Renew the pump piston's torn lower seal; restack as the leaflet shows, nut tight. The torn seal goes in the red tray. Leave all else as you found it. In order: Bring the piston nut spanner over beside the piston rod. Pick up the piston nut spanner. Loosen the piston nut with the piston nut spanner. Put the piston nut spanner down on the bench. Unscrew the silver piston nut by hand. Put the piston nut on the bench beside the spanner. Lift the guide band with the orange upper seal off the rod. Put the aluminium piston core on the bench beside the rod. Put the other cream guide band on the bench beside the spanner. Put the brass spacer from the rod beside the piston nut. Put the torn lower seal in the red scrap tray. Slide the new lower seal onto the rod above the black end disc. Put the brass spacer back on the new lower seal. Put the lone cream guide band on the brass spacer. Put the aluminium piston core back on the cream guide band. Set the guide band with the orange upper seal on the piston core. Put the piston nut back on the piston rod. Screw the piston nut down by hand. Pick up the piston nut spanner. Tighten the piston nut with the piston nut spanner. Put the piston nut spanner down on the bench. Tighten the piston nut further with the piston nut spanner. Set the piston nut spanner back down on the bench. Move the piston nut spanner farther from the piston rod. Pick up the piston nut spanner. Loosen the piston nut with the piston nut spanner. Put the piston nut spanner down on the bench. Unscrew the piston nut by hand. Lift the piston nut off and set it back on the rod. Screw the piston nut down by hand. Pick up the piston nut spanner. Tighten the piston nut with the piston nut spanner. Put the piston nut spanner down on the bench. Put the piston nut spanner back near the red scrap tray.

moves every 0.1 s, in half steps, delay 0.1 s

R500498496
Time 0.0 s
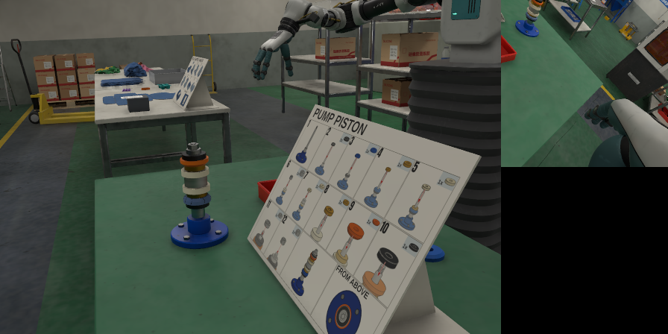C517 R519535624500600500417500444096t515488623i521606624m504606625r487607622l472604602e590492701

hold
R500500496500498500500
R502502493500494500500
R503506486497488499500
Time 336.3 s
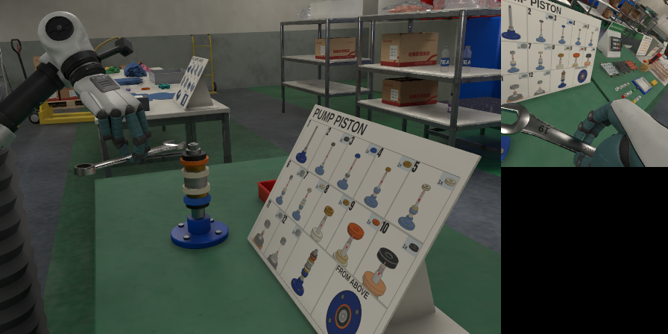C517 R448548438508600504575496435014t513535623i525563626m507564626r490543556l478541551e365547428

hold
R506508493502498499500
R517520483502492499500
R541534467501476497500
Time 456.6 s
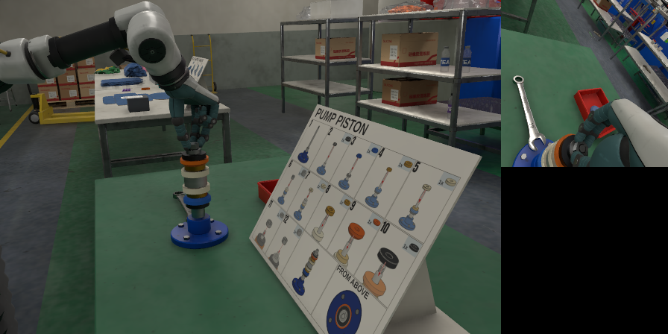C517 R470551469500600500553500585011t517534623i523559624m507561624r490543556l478542551e381509456

Rt496515495i499496499m499493497
R503496501500504500500t498507498i500498500m500497499
R503496501500514500500t501500500i500500499m501500500
R503498501499538498500t500498500i500502500m501503500
R500498500499568498500t500498500i500504500m500504500
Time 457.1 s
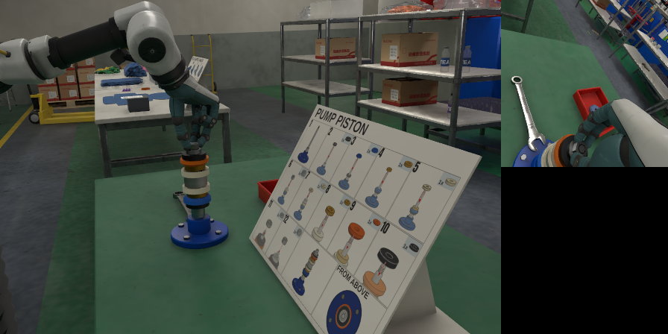C517 R470551469499600500557500582013t517532624i524559624m506561625r490543556l478542551e380510456

R496498501499588498500
R495496504499600498500t499500499
R495494504499604498500
R498494505500612500500i500499500
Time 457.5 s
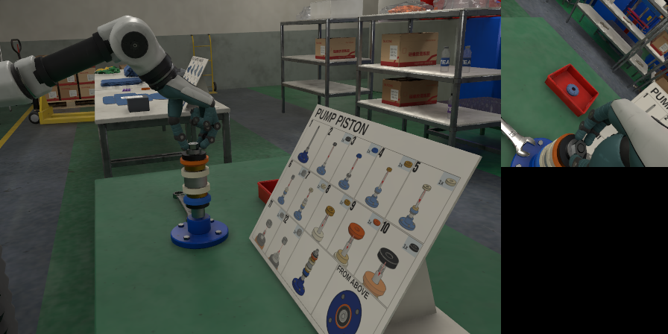C517 R470551469500600499590501543019t517530624i524563624m506565625r490543556l478542551e372521455

R499496503500620500500
R499496503500624500500
R499496503497626499500t499497501i500501501m500499501r500498505l501498504
R497496503498622501500i500498501m500496501r500498510l501497509
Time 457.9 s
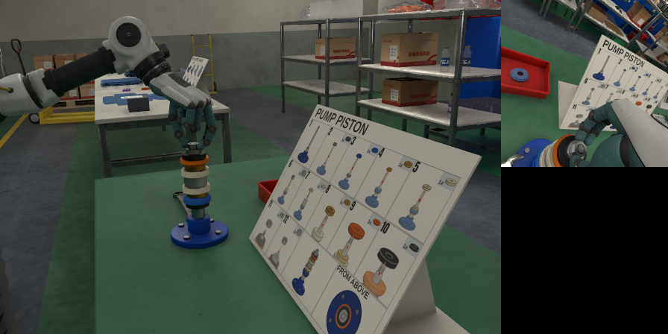C517 R470551469500600501595501468019t516529623i524562624m506565625r490543556l478542551e370526469

R497496503498612501500t499500500i500501500m500499500
R496496501498590501500t501520494i499491497m499491496r500500503l500500503
R496496501498542501500t503535486i497484494m499484492r500500497l501501498
R496496500498488501500t504538482i497482493m499482491r500500497
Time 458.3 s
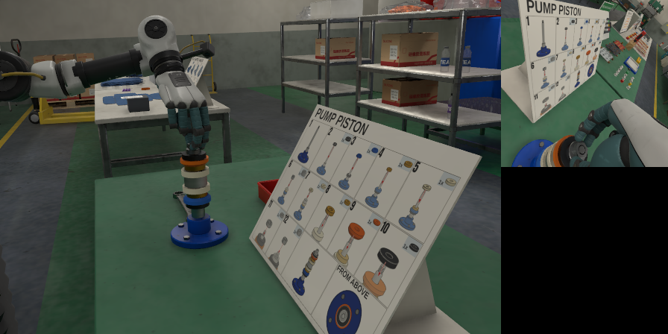C517 R471551469500600501548500412015t516531623i524560624m506562624r490541565l479539559e378516484

R495496498500436500500t503529487i498487495m499485493r500500497l501500497
R495496498500402500500t502526489i498489496m500486494r500500497
R497496497500384500500t501525489m500488494l500500498
R497496497500376500500t499521492i499491497m500491496r500501497l500500498
